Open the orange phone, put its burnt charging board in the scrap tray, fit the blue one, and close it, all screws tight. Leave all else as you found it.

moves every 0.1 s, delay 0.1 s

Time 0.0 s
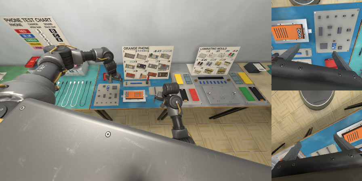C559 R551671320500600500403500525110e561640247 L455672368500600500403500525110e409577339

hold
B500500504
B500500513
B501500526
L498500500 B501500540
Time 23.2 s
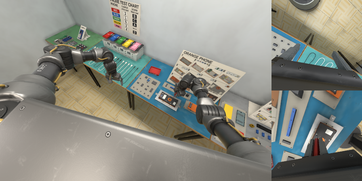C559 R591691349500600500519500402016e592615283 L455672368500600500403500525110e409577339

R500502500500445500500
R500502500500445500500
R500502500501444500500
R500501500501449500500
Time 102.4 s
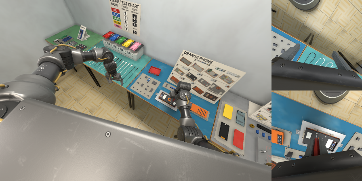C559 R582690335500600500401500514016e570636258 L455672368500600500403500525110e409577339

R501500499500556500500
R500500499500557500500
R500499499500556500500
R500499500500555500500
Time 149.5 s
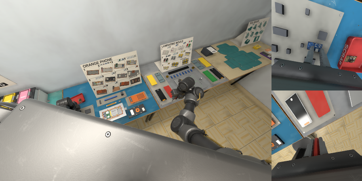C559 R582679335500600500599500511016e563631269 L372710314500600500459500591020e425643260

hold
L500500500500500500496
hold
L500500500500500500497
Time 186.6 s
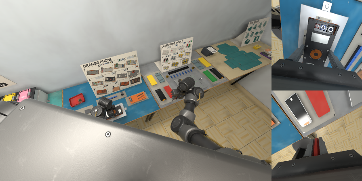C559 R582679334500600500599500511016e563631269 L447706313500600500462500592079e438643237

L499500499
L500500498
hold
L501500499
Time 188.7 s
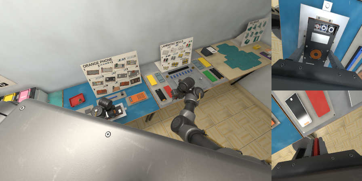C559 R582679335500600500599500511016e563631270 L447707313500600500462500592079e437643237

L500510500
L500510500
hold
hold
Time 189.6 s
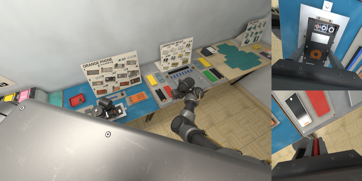C559 R582679335500600500599500511016e563631270 L447707313500600500462500592079e437643238

L500502500500500500515
L500501500
hold
hold
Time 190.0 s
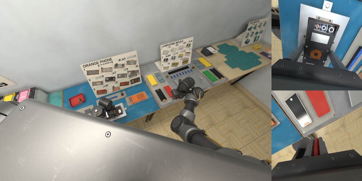C559 R582679334500600500599500511016e563631269 L447707312500600500462500592093e437643237

L499498500
L499490500
L500482500
R500500500 L501479500
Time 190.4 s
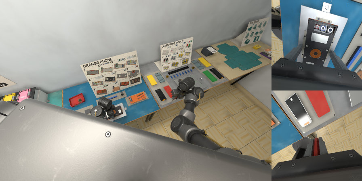C559 R582679334500600500599500511016e563631269 L447705312500600500462500592094e438643236

L501481500
L500489500
L499496500
hold
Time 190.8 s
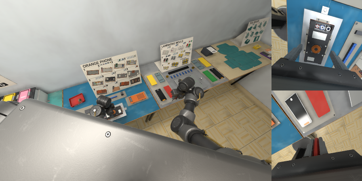C559 R581679335500600500599500511016e562631269 L447698312500600500462500592094e443643236

hold
hold
hold
L501500500
hold
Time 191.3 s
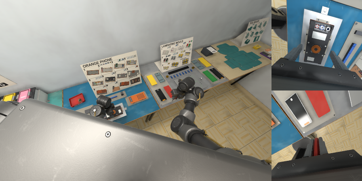C559 R582679335500600500599500511016e563631269 L447698312500600500462500592094e443643236

hold
hold
B500500503
B497500509
B494500519
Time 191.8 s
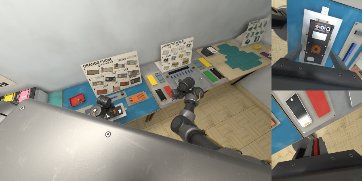C559 R582679334500600500599500511016e563631269 L447698312500600500462500592094e443643236

R499499499 B490500527
L498500499 B487500535
R498499499 B484500542
B482499550
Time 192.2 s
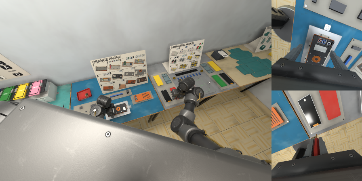C559 R582679334500600500599500511016e564631269 L447698312500600500462500592094e444643238

L500500499 B479499556
B477499563
R499499500 B475499568
B474499572
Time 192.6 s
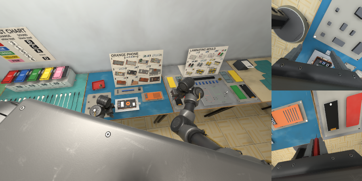C559 R581679334500600500599500511016e564631268 L447698312500600500462500592094e444643238

B473498575
L500499499 B473498577
B472498577
B473498576
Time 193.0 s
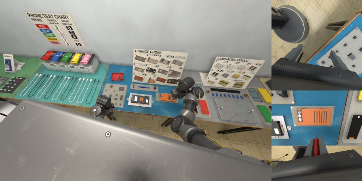C559 R581679335500600500599500511016e565630269 L447698312500600500462500592094e445643239

B474498575
B475499571
B476499567
L501500500 B478499563
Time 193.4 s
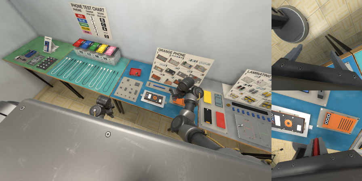C559 R581679335500600500599500511016e565630269 L447698312500600500462500592094e445643238

B480499559
B483499550
R501500500 B485499544
L501500501 B488500535
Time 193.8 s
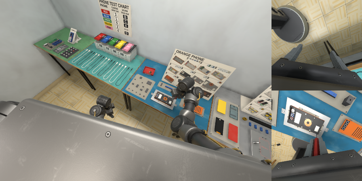C559 R581679335500600500599500511016e564631269 L447698312500600500462500592094e444643238

B492500526
R502501500 B495500516
R502501500 L502500501 B498500509
hold
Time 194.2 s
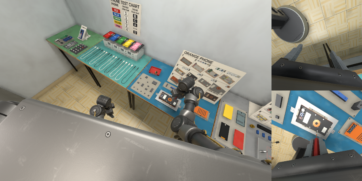C559 R582679335500600500599500511016e563631269 L447698312500600500462500592094e444643236

hold
hold
L499500500
hold
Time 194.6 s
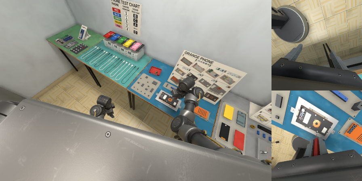C559 R582679334500600500599500511016e563631269 L447698312500600500462500592094e443643236

hold
hold
R501503500500502500500
R503505499500505500500
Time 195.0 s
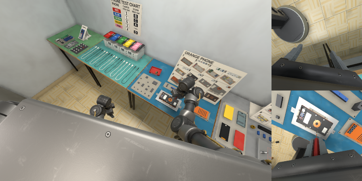C559 R582679334500600500599500511016e563631269 L447698312500600500462500592094e443643236

R504508498500508500500
R504509499500509500500
R504510499500509500500
R505510499500509500500
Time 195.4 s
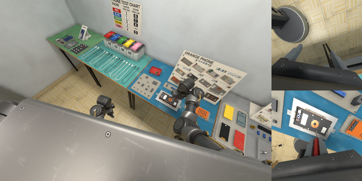C559 R583682334500600500600500500016e566632268 L447698313500600500462500592094e443643236

R503508499501507500500
R503506499501505500500
hold
hold
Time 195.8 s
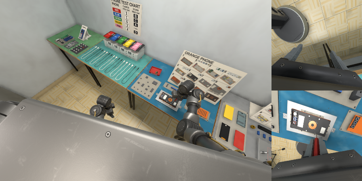C559 R585686334500600500600500490016e570633265 L447698312500600500462500592094e443643236

hold
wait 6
R498503500499501500500
R496506500
R495508500500500500500
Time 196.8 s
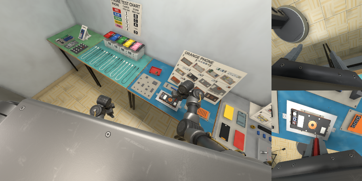C559 R584687334500600500599500490016e570633265 L447698312500600500462500592094e443643236

R496509500500499500500
R497507500500494501500
R499504500501490501500
R500504500501492500500
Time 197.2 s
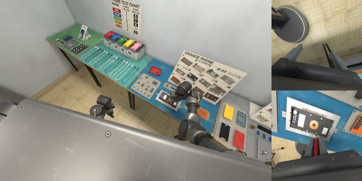C559 R583690334500600500600500495016e573633265 L447698312500600500462500592094e443643236

R500505499
hold
hold
hold
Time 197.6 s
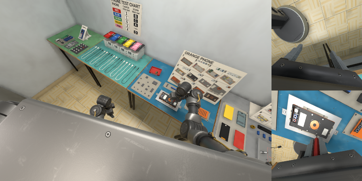C559 R583691334500600501600500500016e575633265 L447698313500600500462500592094e443643236

R500502500499522501500
R499502500499544501500
R499502500500555500500
R499502500500556500500
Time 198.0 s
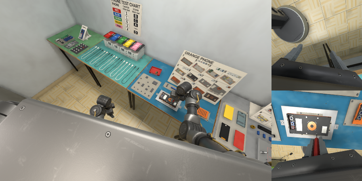C559 R583691334500600500592500461016e573633264 L447698313500600500462500592094e443643236

R499502500500555500500
R499502501500555500500
R500502501500556500500
R500502501500556501500
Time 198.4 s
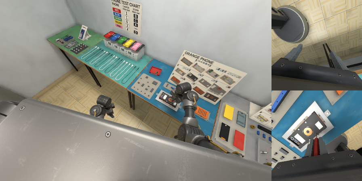C559 R582691334500600500537500407016e571635260 L447698313500600500462500592094e443643236

R500502500500556500500
R500502500500555500500
R501502500500556500500
R501502500500556500500
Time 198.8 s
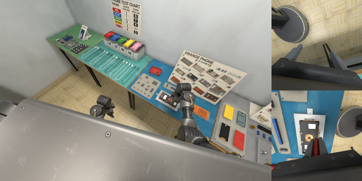C559 R582691335500600500458500409016e570636258 L447698313500600500462500592094e443643236

R501502500500555500500
R501502500500556501500
R501502500500556501500
R501502500499556500500
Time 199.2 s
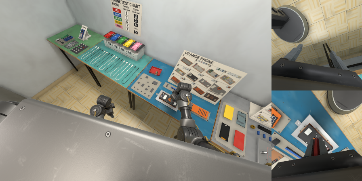C559 R583691335500600501406500467016e570636258 L447698313500600500462500592094e443643236

R501502500499555500500
R501502499500555500500
R501502499500556500500
R501502499500556500500e497495510
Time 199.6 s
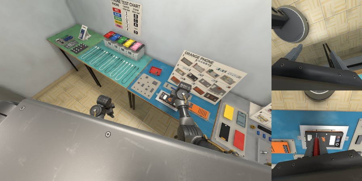C559 R583691335500600500410500544016e570635260 L447698312500600500462500592094e443643236

R500502499500556500500
R500502498500555500500
R500502498500556501500
R500502499500556501500
